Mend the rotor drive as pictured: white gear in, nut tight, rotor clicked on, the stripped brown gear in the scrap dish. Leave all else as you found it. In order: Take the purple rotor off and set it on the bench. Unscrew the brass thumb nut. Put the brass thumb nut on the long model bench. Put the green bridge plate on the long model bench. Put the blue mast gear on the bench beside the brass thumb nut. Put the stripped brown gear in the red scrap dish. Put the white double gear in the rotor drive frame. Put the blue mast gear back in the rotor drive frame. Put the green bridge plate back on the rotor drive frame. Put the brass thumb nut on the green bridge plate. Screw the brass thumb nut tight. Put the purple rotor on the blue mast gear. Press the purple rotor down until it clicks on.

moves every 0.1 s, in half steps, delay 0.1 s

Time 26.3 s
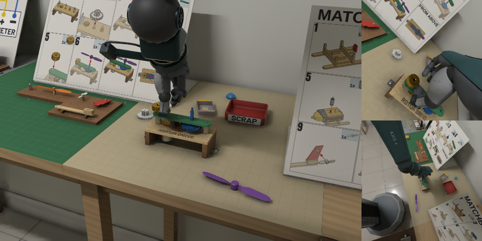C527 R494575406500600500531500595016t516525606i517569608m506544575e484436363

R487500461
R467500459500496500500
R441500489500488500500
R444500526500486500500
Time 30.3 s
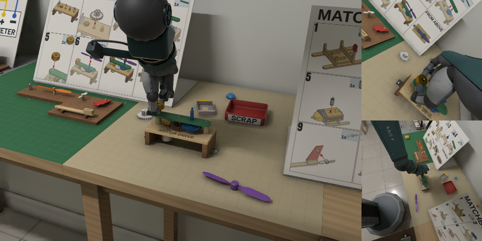C527 R489574404500600500528500596009t518530606i518564608m506544565e481434364

Rm500500501
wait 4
R498500502
hold
R500500500
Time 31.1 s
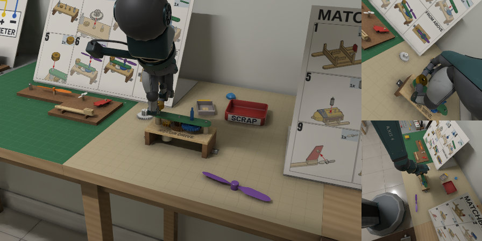C527 R489574404500600500528500596009t518530606i518564608m506544565e481434364

hold
hold
R500496500
R500492500
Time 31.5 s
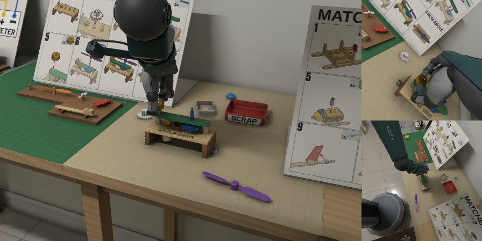C527 R489574404500600500528500596009t518530606i518564608m506544565e481434364

R500486500
R498484498
R489488489500498500500
R475494480500496500500
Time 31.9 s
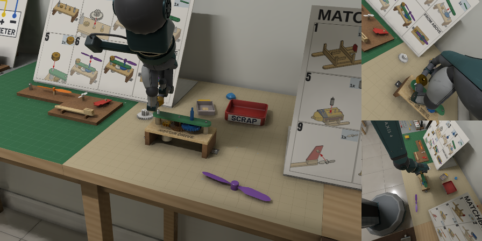C527 R489572403500600500527500596009t518530606i518564608m506544565e481432364

R457498465500492500500
R442504451500490500500
R440518451500488500500
R445536456500488500500
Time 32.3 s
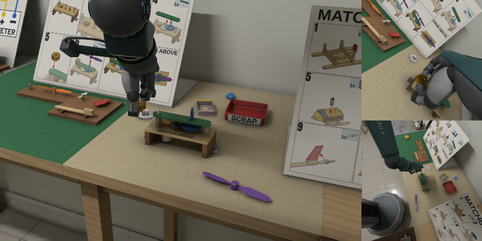C527 R479572395500600500522500598009t518530606i518564608m506544565e477431365

R458558467500492500500
R472572478500494500500
R485564489
R492544497i500495498
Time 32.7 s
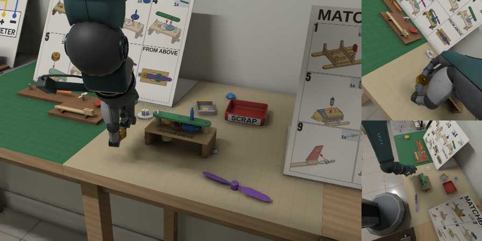C527 R472584389501600500516500599009t518530606i518564608m506544565e472442366

R498528500t500503499i501494497m500501499
R500518500t500502500i501495498m500501498
R500512500t500501500m500500499
R500508500i500497499
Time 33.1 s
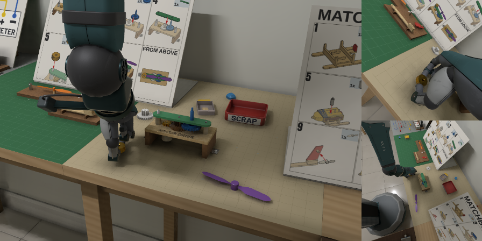C527 R471590389500600500516500599010t518529607i518563608m506545564e471449365

R500504500t500501499i500499499m500500501
Rt500499499i500501500
Rt500497499i500503500
Rt499495500i499505500
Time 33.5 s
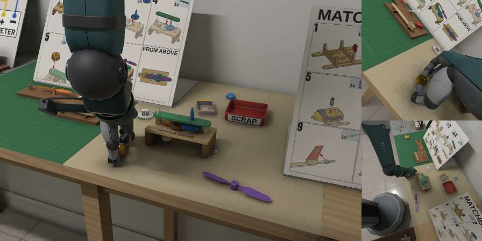C527 R471591389500600500516500599011t518529606i518565608m506545565e471450365

Rt499493501i499507499m500499504
Rt499496500i499505500m500500506
Rm500500506
R500498500m500500505
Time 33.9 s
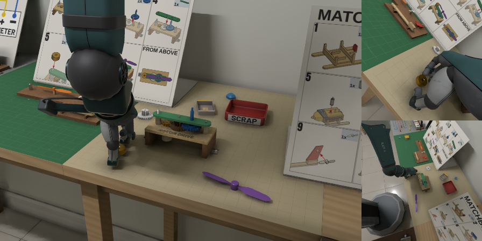C527 R471591389500600500516500599020t517522607i517571607m506544569e471450365

R500492500m500499504
R500480500
R500462500
R500450500
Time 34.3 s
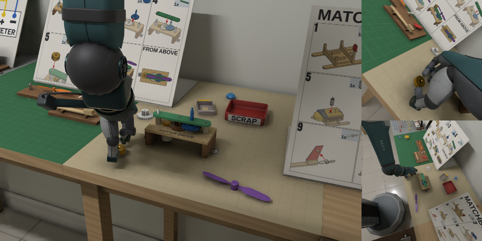C527 R471588389500600500516500599020t516522606i517571608m506543574e471448365

R500462500
hold
hold
hold
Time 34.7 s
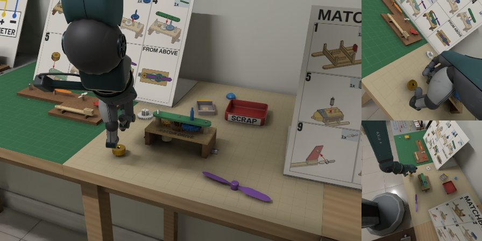C527 R471582389500600500516500599020t516522606i517571608m506543574e471441366

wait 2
Rt501499504i500503506m500500505
Rt501490514i501514515m499505523
Rt502477517i503526516m498528544
Rt498469512i504528509m499552544
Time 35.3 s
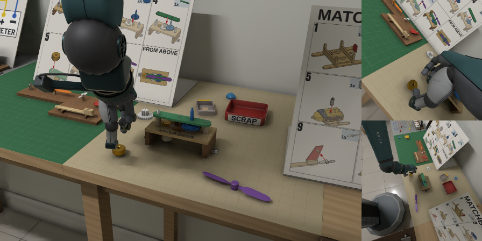C527 R471582389500600500516500599030t518517615i517581619m506544588e471441366

Rt499475504i505516503m500556528
Rt498487500i505505501m503540508
Rt499495499i504503500
Ri502503499
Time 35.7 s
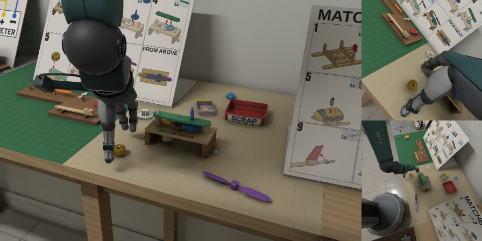C527 R471582389500600500516500599096t516489623i523603625m506603626e471441366

R500498500t499506501i500495500m500494500
R500488500t500512501i500488500m500488500
R498474500t500512501i500490500m500488500
R498456500t500512500i500494499m500488500
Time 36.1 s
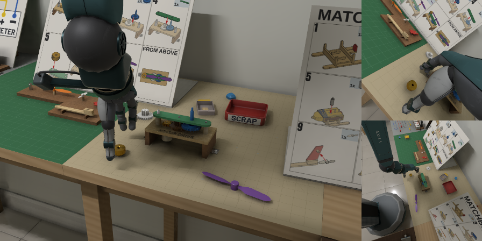C527 R471580389500600500516500599084t515497625i523594627m506597625e471440366

R502444500t500512500i500492499m500488500
R514440505500504500500t500512500i500489500m500488500
R525448510500508502500t500512500i500489500m500488500
R545468520500512502500t500511500i500489500m500488500
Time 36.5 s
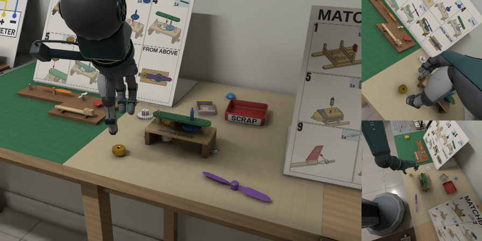C527 R473569390500600501517499598058t516510625i524584626m506583625e472430366

R560490525500514500500t500510500i500489500m500489500
R574500530500518500500t500508500i500495500m500495500
R580500530500518502500t500502500i500494500m500496500
R572498528500516502500t500503500
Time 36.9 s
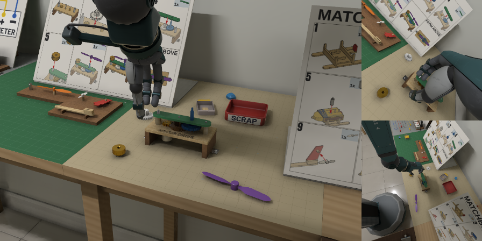C527 R485566395499600500528500596036t515522625i524573626m506572625e479426364

R560498523500512500500t500502499m500497499
R545500516500510500500t500502500m500499500
R529504510
R516520505500504500500
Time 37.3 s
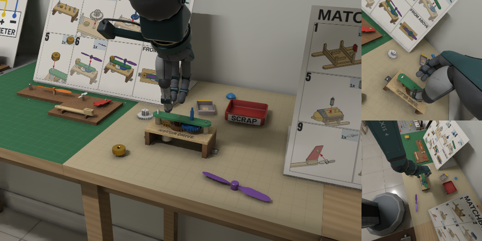C527 R496566400498600500536500593031t516524624i524570626m506569625e486426362

R506534502
R502534500
R500526500
R500516498
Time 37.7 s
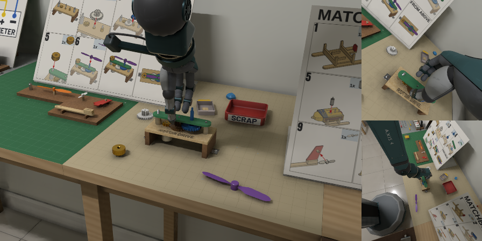C527 R497572400498600500537501593031t515524625i524570626m506570625e487431362

R500510498
hold
hold
R500500500t500505500i500494500m500495500
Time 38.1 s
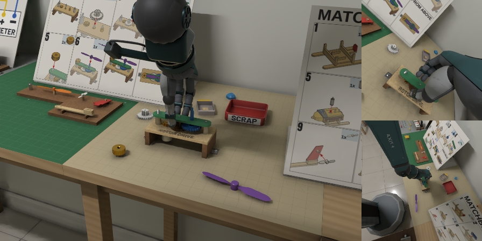C527 R497574400498600500537500593031t515524625i524570626m506570625e488434362

hold
Rt500505500i500494500m500495500
Rt500505500i500494500m500495500
Rt499505500i500496500m500495500
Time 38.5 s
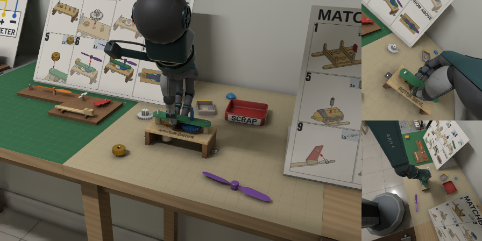C527 R497574400498600500537500593021t516528625i524564626m506565625e488434362

Rt500501499i500498499m500499499
Rt500505498i500496498m500498498
Rt501509497i499495498m500497498
hold
Ri499494499m500496499
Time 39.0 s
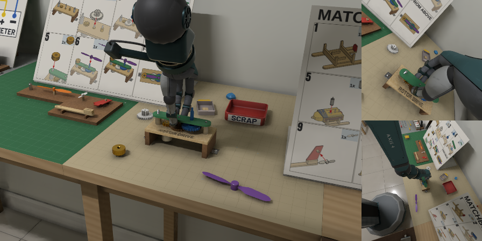C527 R498574400498600500537500593018t515530624i524563625m507563625e488434362

hold
R500500500
Ri499494498
hold
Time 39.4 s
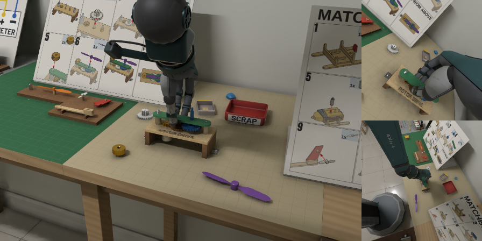C527 R498574400498600500537500593018t516530624i524563626m507563625e488434362

R500494500
R500486500
R500478500
R500470498
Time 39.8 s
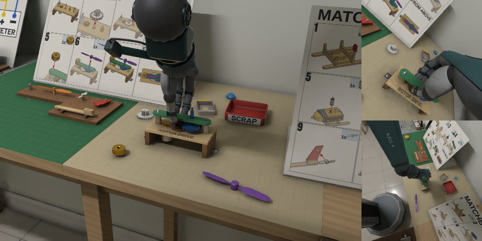C527 R498573400498600500537500593018t516530624i524562626m507563625e488433362

R500460500
R498454498
R495468490
R490488477500498500500
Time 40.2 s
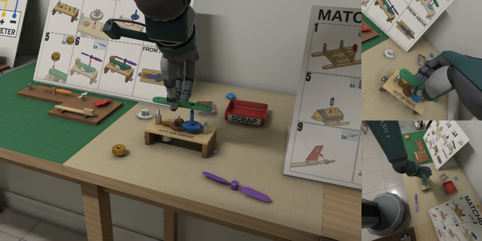C527 R498565400498600500537500593018t516530624i524562626m507563625e487425361

R483500461
R478500446500498498500
R473500434500498498500
R472504428
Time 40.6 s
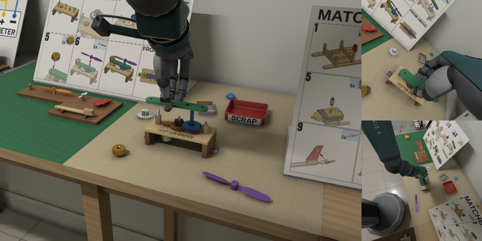C527 R494564392499600501536500593018t516530624i524562626m507563625e487423361

R475522434498498500500
R478542448498496498500
R485570463
R490584475
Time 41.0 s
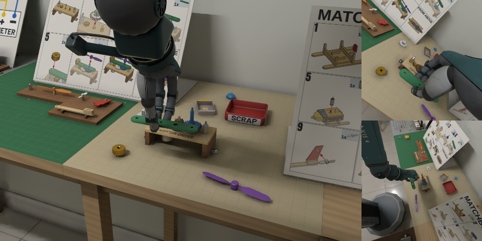C527 R489568379500600500534500594018t516530624i524562626m507563625e487428362

R495574486
R496554496
R500534500
R500522500
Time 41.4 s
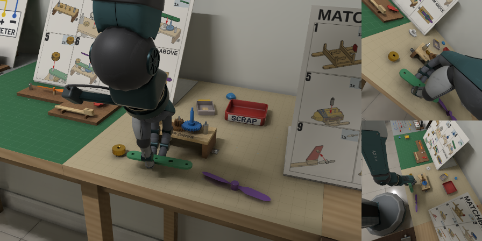C527 R488583376500600500534500594018t516530624i524562626m507563625e487443362

R500514500
R500510500t501506499i499496499m499497499
Rt500502500i500499500m500499500
R500502500t500499500i500501500m500501500
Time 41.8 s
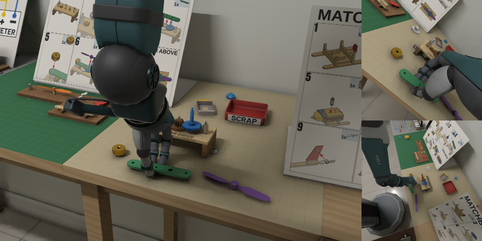C527 R488587376500600500534500594018t516530624i524562626m507563625e487447362

Rt500497500i500503500m500503500
Rt500495500i500506500m500505500
Rt500493500i500509500m500506500
Rt500492500i500509500
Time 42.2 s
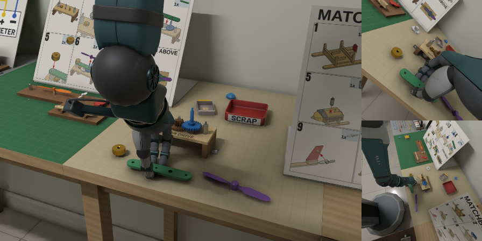C527 R488587376500600500534500594022t515528624i524564625m507566625e487447362

Rt500493500i500507500
R500500500t500495500i500505500
R500490500i500503500
R500480500t500501500i500499500
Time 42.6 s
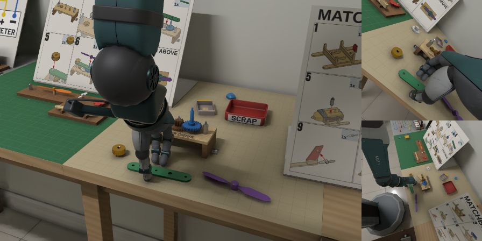C527 R488587376500600500534500594036t515520624i524573625m507570625e487447362

R500482500t500505500i500498500m500498500
Rt500504500i500496500m499500500
Rt500503500i500499500m500499500
Rt500499500m500501500
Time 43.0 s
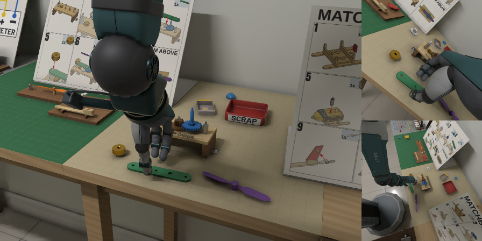C527 R488584376500600500534500594032t515523624i524572625m507569625e487444362

Rt500500501i500499500
R500500498t500496501i500504501m500497498
Rt500487502i498512502m499483486
Rt500475501i495526501m499477470
Rt500471498i495529498m499479456
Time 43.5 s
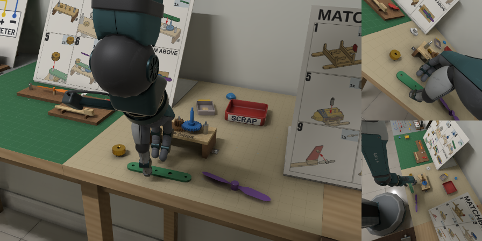C527 R488584375500600500534500594036t515519625i523576626m506564622e487444362

Rt500478497i495521497m501489467
Rt500487497i496510497
Rm501499494
Ri498502499m500501495
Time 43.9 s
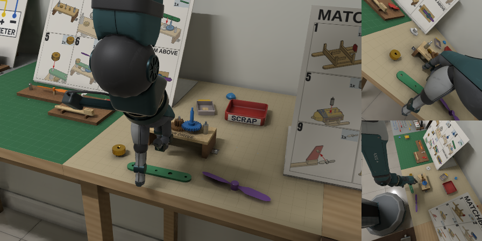C527 R488584375500600500534500594068t515490624i517604625m506543579e487444362

R500498500t500505501i499494501
R500492500t500511501i499488501
R500482500t500514501i500487501
R500470500t500512498i500492499
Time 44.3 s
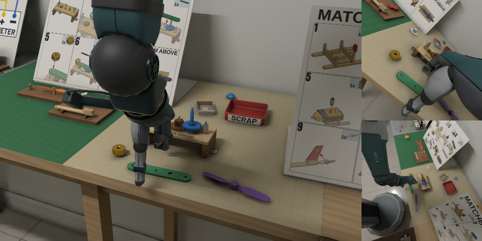C527 R488583376500600500534500594063t515493624i515598626m506544574e487444362

R500458502t500511492i500491490
R500442500t500512485i500489484
R502432502t501510485i501490484
R509440511500502500500t500504491i500498492
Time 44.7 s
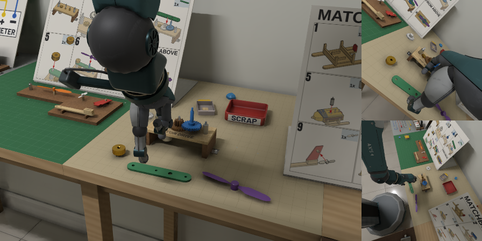C527 R488574376500600500534500594038t516510617i515582618m506544574e487435362

R516456521t500501497i500502500
R529478536500504500500t500503499i500499501m500500499
R540492549500504500500t500501499i500499499m500499500
R548500558498506500500t500502500i500497499
